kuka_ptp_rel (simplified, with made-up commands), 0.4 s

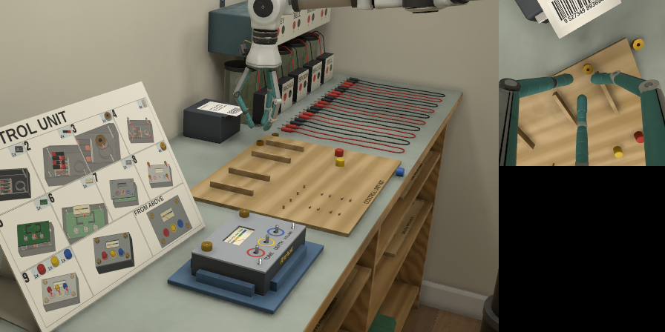R joints 76 39 -83 49 -97 81 -22, 673 -331 70, 0 1 -100, -85 -53 0, 29, tips 0 -21 199, 18 11 199, -17 10 200. Torso joints 458. Base. Camera 45 1179 616, 37 -85 -37, -91 -41 5

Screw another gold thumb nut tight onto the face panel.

PTP_REL {A1 -0.06, A2 0.06, A3 0.05, A4 -0.19, A5 0.01, A6 -0.16, A7 -0.43}
GRIP(28.4)
